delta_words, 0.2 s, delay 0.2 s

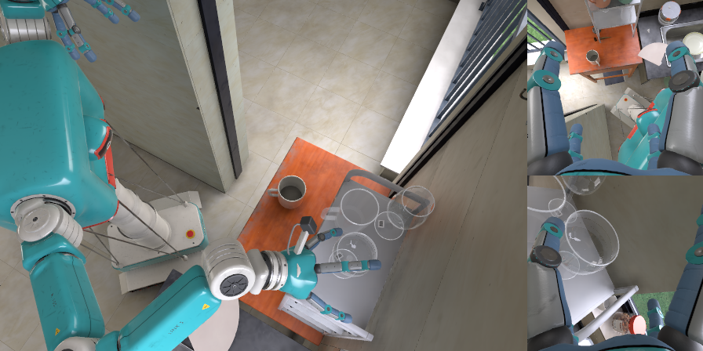R 128 689 89, 87 49 3, 3 0 -100, 126, tips 0 -72 123, 96 0 109, 0 73 123, -96 0 109. L -294 557 492, 48 81 -34, 1 -39 -92, 126, tips 0 73 123, 73 0 123, 0 -73 123, -73 0 123. Camera 2153, -1 93 37, 100 1 0

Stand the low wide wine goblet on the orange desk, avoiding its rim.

R left 2 down 1 away 5 tipnear 1 ccw 4 tipleft 3 close 19t500514500i500500500m500489501r500500500 L right 0
